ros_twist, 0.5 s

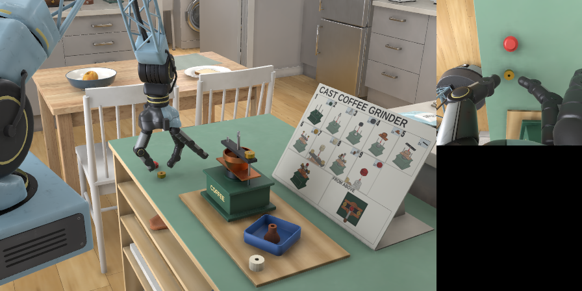R 624 416 834, 0 0 -100, 97 -23 0, 35, tips 0 -30 175, 30 124 158, 0 28 178, -30 124 158. Camera -69 -703 1445, 58 71 -39, 78 -63 0

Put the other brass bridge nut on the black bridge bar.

twist: {linear: {x: 0.001, y: -0.002, z: -0.047}, angular: {x: 0.00, y: 0.00, z: 0.00}}
gripper: {position: 0.027}
thumb: {thumb_x: 0.000, thumb_y: 0.009, thumb_z: 0.002}
index: {index_x: 0.000, index_y: -0.002, index_z: 0.002}
middle: {middle_x: 0.000, middle_y: -0.010, middle_z: 0.001}
ring: {ring_x: 0.000, ring_y: 0.000, ring_z: 0.000}
